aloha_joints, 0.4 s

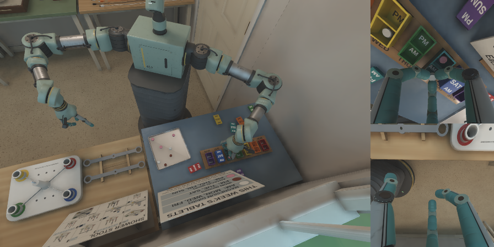R joints 97 65 -103 109 -120 99 -77, 443 -365 99, 0 0 -100, 1 -100 0, 62, tips 0 -85 146, 13 8 147, -14 8 147. L joints 80 83 -93 106 -123 93 8, 378 494 47, 0 0 -100, 98 21 0, 11, tips 0 14 131, 12 -6 131, -12 -7 131. Torso joints 316. Base. Camera 759 252 959, -47 -4 -88, -22 97 7
[1.396, 1.446, -1.625, 1.851, -2.143, 1.619, 0.143, 0.08, 0.000, 0.014, 0.131, 0.012, -0.006, 0.131, -0.012, -0.007, 0.131, 1.685, 1.133, -1.800, 1.904, -2.093, 1.725, -1.345, 0.44, 0.000, -0.085, 0.146, 0.013, 0.008, 0.147, -0.014, 0.008, 0.147, 0.316, 0.000, 0.000, 0.000]

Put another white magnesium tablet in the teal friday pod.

[1.373, 1.440, -1.631, 1.842, -2.139, 1.584, 0.158, 0.00, 0.000, 0.007, 0.127, 0.002, -0.001, 0.125, -0.002, -0.001, 0.125, 1.685, 1.133, -1.800, 1.904, -2.093, 1.725, -1.345, 0.43, 0.000, -0.085, 0.146, 0.013, 0.008, 0.147, -0.014, 0.008, 0.147, 0.316, 0.000, 0.000, 0.000]
